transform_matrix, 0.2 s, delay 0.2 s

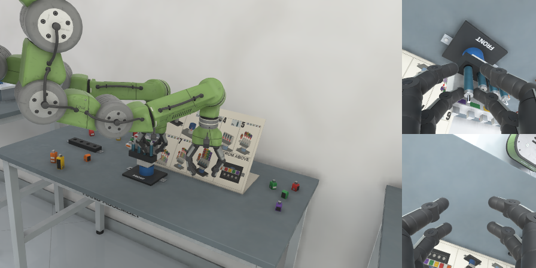R 468 -406 930, 0 0 -100, -49 87 0, 48, tips 19 -32 146, 18 32 147, -18 32 147, -18 -32 146. L 532 -144 913, 28 25 -93, -61 79 3, 26, tips 18 21 147, 18 -21 146, -18 -12 148, -18 12 147. Base. Camera -450 -890 1442, 82 45 -35, 51 -85 9
right matrix: -0.874 -0.485 0.003 0.468 -0.486 0.874 -0.002 -0.406 -0.002 -0.004 -1.000 0.930; gripper: 0.048; thumb: 0.019 -0.032 0.146; index: 0.018 0.032 0.147; middle: -0.018 0.032 0.147; ring: -0.018 -0.032 0.146
left matrix: -0.741 -0.611 0.278 0.532 -0.559 0.791 0.248 -0.144 -0.372 0.028 -0.928 0.913; gripper: 0.026; thumb: 0.018 0.021 0.147; index: 0.018 -0.021 0.146; middle: -0.018 -0.012 0.148; ring: -0.018 0.012 0.147
base: 0.000 0.000 0.000

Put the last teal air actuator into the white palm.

right matrix: -0.874 -0.486 0.004 0.468 -0.486 0.874 -0.002 -0.406 -0.002 -0.004 -1.000 0.930; thumb: 0.018 -0.031 0.147; ring: -0.018 -0.031 0.146
left matrix: -0.741 -0.611 0.279 0.532 -0.559 0.791 0.247 -0.144 -0.372 0.027 -0.928 0.908; thumb: 0.018 0.022 0.147; middle: -0.018 0.004 0.141; ring: -0.018 -0.004 0.141
